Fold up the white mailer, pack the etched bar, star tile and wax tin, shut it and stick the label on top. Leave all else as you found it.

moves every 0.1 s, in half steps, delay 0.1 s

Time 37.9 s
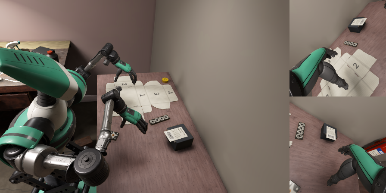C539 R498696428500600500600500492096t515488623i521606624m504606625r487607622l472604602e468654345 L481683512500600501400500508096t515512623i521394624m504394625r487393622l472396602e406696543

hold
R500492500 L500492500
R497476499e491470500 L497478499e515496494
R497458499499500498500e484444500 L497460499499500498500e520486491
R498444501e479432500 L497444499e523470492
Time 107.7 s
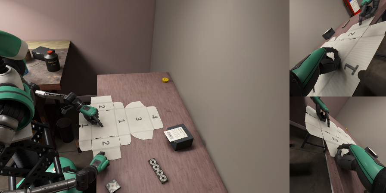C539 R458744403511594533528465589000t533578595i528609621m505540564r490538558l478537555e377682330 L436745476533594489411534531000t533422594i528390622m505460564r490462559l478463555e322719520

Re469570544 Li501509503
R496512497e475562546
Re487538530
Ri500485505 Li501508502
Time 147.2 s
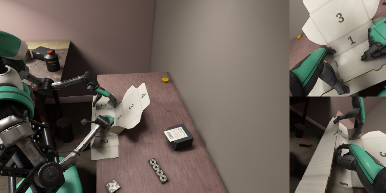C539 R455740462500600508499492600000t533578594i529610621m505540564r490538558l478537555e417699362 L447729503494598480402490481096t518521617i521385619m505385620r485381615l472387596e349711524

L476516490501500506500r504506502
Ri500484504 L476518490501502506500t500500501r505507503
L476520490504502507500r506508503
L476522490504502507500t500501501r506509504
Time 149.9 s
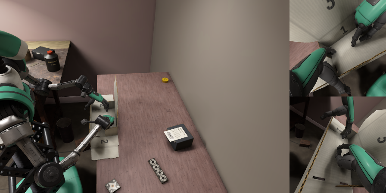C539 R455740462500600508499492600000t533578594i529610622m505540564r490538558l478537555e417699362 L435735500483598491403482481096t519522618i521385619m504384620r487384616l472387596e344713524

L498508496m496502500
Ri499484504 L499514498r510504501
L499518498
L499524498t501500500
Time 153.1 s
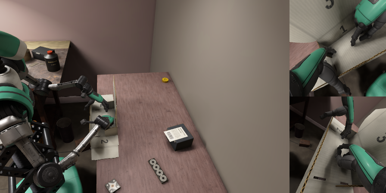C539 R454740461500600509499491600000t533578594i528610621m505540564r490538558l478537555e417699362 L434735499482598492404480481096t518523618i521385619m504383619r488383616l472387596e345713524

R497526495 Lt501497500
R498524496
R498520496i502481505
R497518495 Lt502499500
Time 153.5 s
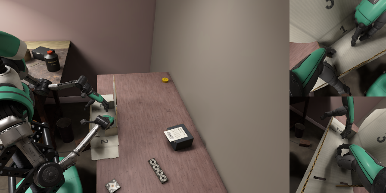C539 R454740461500600508499492600000t533578594i529610621m505540564r490538558l478537555e417699362 L434735499482598492404481481096t518521618i521385619m504384620r488384616l472387596e345713524

R497514495
R499512494i501482504 Lt501500500
R499508494 Lt501501500m494503502
R500504496i500484503
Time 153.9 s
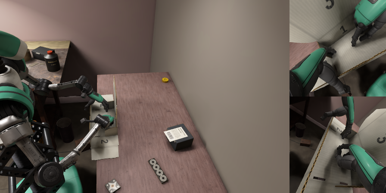C539 R454740461500600506499494600000t533578594i530608622m505540564r490538558l478537555e417698362 L434735499482598492404481481096t520520618i521385619m504384620r488384616l472387596e345713524

R500496496i500486503
R500484496i499488502 Lt500501500
R497462490497502499500i499492502
R493440483503506501500i499505499
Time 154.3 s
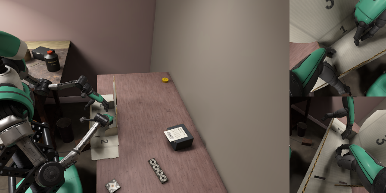C539 R453738460500600504498496600000t533578594i530594625m505540564r490538558l478537555e418698362 L434735499482598492404481481096t519521618i521385619m504384620r488384616l472387596e345713524

R485422472507512501500i499513497 Lm494503502
R486418458512516501500i499515496
R498428442515520499500
R514444433517524498500i500505499
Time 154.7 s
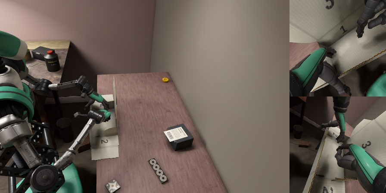C539 R450723455501600509506491599000t533578594i529604623m505540564r490538558l478537555e417690352 L434735499482598492404481481096t518522618i521385619m504385620r488384616l472387596e345713524

R522464436517522498500
R528478442515520499500i500501500e444472451
R536484440514522497500e423534476
R544482426516526496500e406564490
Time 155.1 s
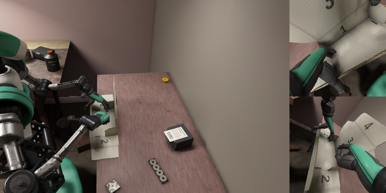C539 R453713443506598520520479596000t533578594i529610622m505540564r490538558l478537555e407677337 L434735499482598492404481481096t518522618i521385619m504384620r488384616l472387596e345713524

R549480419516528496500
R555486429512524498500
R560492451511516499500
R565500476504508500500 Lt500499501
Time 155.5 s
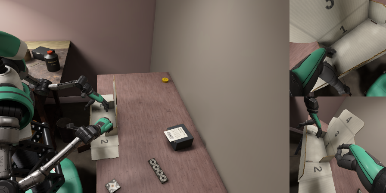C539 R462709429513595530535467588000t533578594i529610622m505540564r490538558l478537555e391688336 L434735499482598492404481481096t518522618i521385619m504384620r488384616l472387596e345713524

R562504493
R551504502
R538504502
Lt501498500
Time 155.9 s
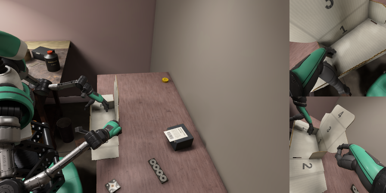C539 R473708426514594532538466586000t533578594i530610622m505540564r490538558l478537555e396687337 L435735499482598492404481481096t518522618i521385619m504385620r488384616l472387596e345713524

hold
hold
Ri498501500 Lt501500500
hold
R506504503i498501499
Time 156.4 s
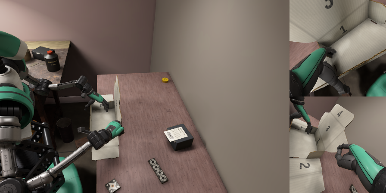C539 R475708426514594531538466586000t533578594i530610622m505540564r490538558l478537555e398687337 L435735499482598492404481481096t518521618i521385619m504385620r488384616l472387596e345713524

R508506507
hold
hold
Ri499500500 Lt500501500
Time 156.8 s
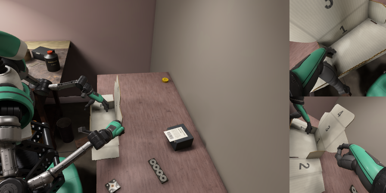C539 R475709427514594532538465586000t533578594i528610621m505540564r490538558l478537555e398687338 L435735499482598492404481481096t519521618i521385619m504385620r488384616l472387596e345713524

hold
R503502501
R492502498 Lr511507501
R477504492 Lm494503501
R457504484498498501500
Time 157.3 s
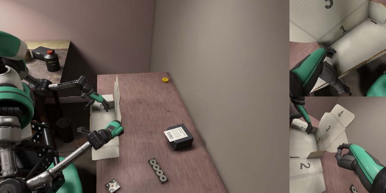C539 R474709426514594532538465586000t533578594i528610621m505540564r490538558l478537555e397687337 L435735499482598492404481481096t518522618i521385619m504385620r488384616l472387596e345713524

R444506480494494501500
R442508481488484502500i501500500
R446512484484476504500 Lt500499500
R452514487480470504500
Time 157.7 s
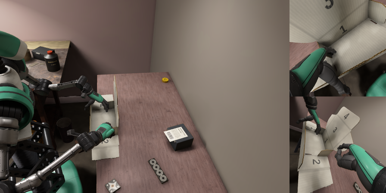C539 R462710422512595528531470590000t533578594i528610621m505540564r490538558l478537555e388690336 L434735499482598492404481481096t518522618i521385619m504384619r488384616l472387596e345713524

R453516489477468503500
R454518491475468504500 Lt501500500m494504502
R455518493476468506500e517468486 Lr511508502
R454516495476468506500 Lm494504503
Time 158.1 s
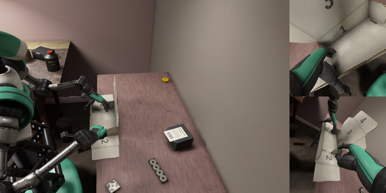C539 R451713419505599514511485598000t533578594i528610621m505540564r490538558l478537555e388686334 L434735499482598492404481481096t518521618i521385619m504384619r488384616l472387596e345713524

R457518496478468505500 Lt501500500
R464526497481472503500
R473534496486480503500
R488546495490488503500 Lr511507502
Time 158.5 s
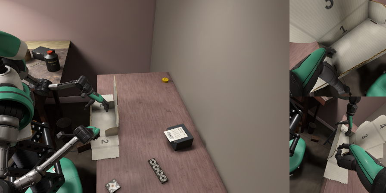C539 R442717416502600500491500600000t533578594i528610621m505540564r490538558l478537555e391681332 L435735499482598492404481481096t519521618i521385619m504385620r487384616l472387596e345713524

R507548496
R528540501 Lm494504502
R541526509500500500500
R553512522e560464506
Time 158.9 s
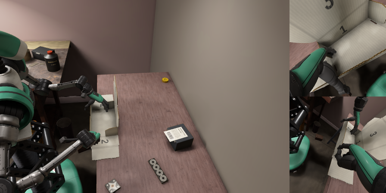C539 R444726416500600497487503599000t533578594i529610621m505540564r490538558l478537555e393680332 L435735499482598492404481481096t519521618i521385619m504384620r487384617l472387596e345713524

R554504532i500499501
R545500541500500500500
R533500544i499500500e560456518
R523500547i499501500e543496525
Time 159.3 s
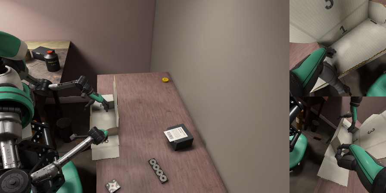C539 R453726422500600497487503599000t533578594i530608622m505540564r490538558l478537555e407670334 L435735499482598492404481481096t519521618i521385619m504385620r488384617l472387596e345713524

R511500558i499502499e527546533 Lt501501500
R497500565i499503499e520562537
R483500566502498499500i499503499e515552533
R469500556 Lt500499500
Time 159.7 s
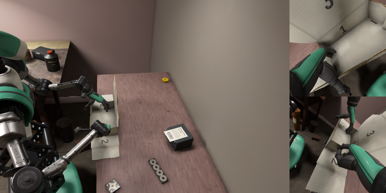C539 R454726432501600497487503599000t533578594i529608622m505540564r490538558l478537555e414675340 L435735499482598492404481481096t518522618i521385619m504385620r488384617l472387596e345713524

R459500545i500503499 Lt500499500
R458500532
R468502520 Lt502500501
R481502510
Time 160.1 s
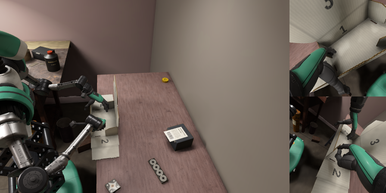C539 R445726440501600497487503599000t533578594i528610621m505540564r490538558l478537555e415680343 L435735499482598492404481481096t518522617i521385619m504385620r488384617l472387596e345713524

hold
R511502499i501501500 Lt499499500r511506501
R527502492i501500500 Lt499498500
R540500481i501500500
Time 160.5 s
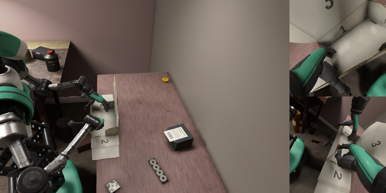C539 R445726440501600497487503599000t533578594i528612621m505540564r490538558l478537555e414680343 L435735499482598492404481481096t518522618i521385619m504385620r487384617l472387596e345713524

R549498469i501499500
R548496454
R538492441501502502500i500499500 Lt501500500
R524494439503506501500e478436460
